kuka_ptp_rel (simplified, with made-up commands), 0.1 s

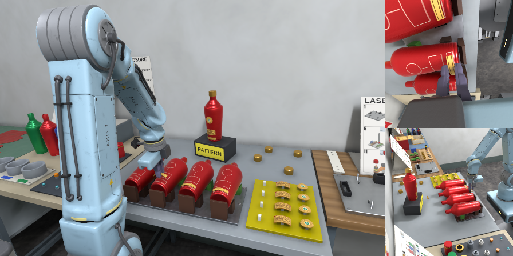R joints -2 5 7 132 -16 46 92, 395 49 120, 8 -2 -100, -100 3 -8, 10. Torso joints 375. Base. Camera -189 -294 500, 88 33 -34, 32 -94 -8

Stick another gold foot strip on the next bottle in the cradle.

PTP_REL {A1 -0.12, A2 0.19, A3 0.05, A4 -0.01, A5 -0.03, A6 -0.19, A7 0.28}
GRIP(6.7)
